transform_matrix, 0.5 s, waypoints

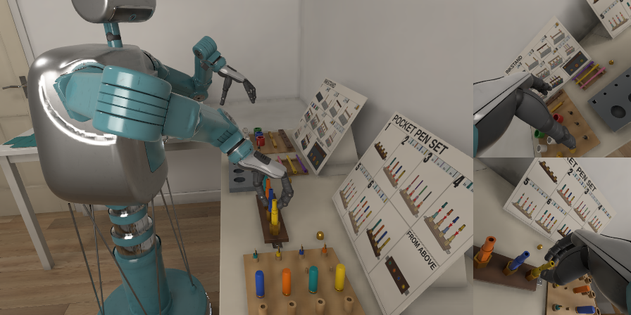R 469 -278 95, 6 -3 -100, 94 -33 7, 20, tips 15 29 125, 24 64 126, 7 64 126. L 409 238 225, 0 0 -100, -100 0 0, 96, tips 15 12 123, 21 -106 124, 4 -106 125. Base. Camera 388 -909 492, 0 92 -40, 100 -3 -7
right matrix: 0.331 0.942 0.060 0.469 0.944 -0.330 -0.026 -0.278 -0.005 0.065 -0.998 0.095; gripper: 0.020; thumb: 0.015 0.029 0.125; index: 0.024 0.064 0.126; middle: 0.007 0.064 0.126
left matrix: -0.001 -1.000 0.001 0.409 -1.000 0.001 -0.001 0.238 0.001 -0.001 -1.000 0.225; gripper: 0.096; thumb: 0.015 0.012 0.123; index: 0.021 -0.106 0.124; middle: 0.004 -0.106 0.125
base: 0.000 0.000 0.000

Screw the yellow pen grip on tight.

right matrix: -0.490 0.870 0.055 0.469 0.872 0.489 0.034 -0.281 0.003 0.065 -0.998 0.095; gripper: 0.000; thumb: 0.015 0.041 0.124; index: 0.024 0.052 0.125; middle: 0.007 0.053 0.125
left matrix: -0.001 -1.000 0.001 0.409 -1.000 0.001 0.001 0.238 -0.001 -0.001 -1.000 0.225
